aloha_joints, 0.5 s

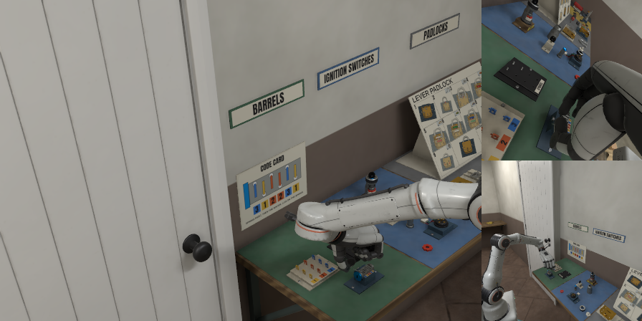R joints -35 16 99 -74 106 91, 542 145 56, 3 -13 -99, 20 -97 14, 0, tips 24 53 155, 26 81 157, 9 62 105, -14 57 94, -30 55 84. Torso joints 338. Base. Camera -526 939 1144, 79 -36 -49, -45 -89 -8
[-0.618, 0.281, 1.733, -1.286, 1.845, 1.580, 0.00, 0.024, 0.053, 0.155, 0.026, 0.081, 0.157, 0.009, 0.062, 0.105, -0.014, 0.057, 0.094, -0.030, 0.055, 0.084, 0.338, 0.000, 0.000, 0.000]

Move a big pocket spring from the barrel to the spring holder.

[-0.612, 0.332, 1.708, -1.276, 1.869, 1.628, 0.00, 0.025, 0.053, 0.155, 0.026, 0.081, 0.157, 0.009, 0.062, 0.105, -0.014, 0.057, 0.093, -0.030, 0.055, 0.084, 0.338, 0.000, 0.000, 0.000]
